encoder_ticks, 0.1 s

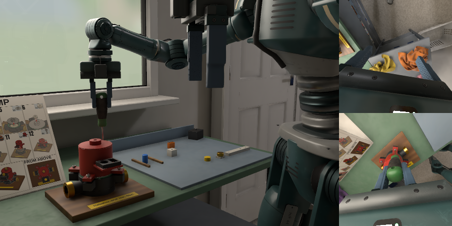R joints 61 37 -53 85 65 -105 -58, 524 -236 254, 0 0 -100, -100 -9 0, 31. L joints 102 72 -90 127 100 -97 56, 345 283 365, 0 0 -100, 0 100 0, 110. Torso joints 493. Base. Camera 451 739 393, -12 -98 -17, -99 13 0
2740,2464,1445,3016,2784,856,1393,31,3213,2867,1024,3496,3188,945,2685,110,493,0,0,2048

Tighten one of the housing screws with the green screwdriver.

2745,2464,1432,3013,2781,863,1742,22,3212,2866,1023,3495,3187,946,2685,110,494,0,0,2048
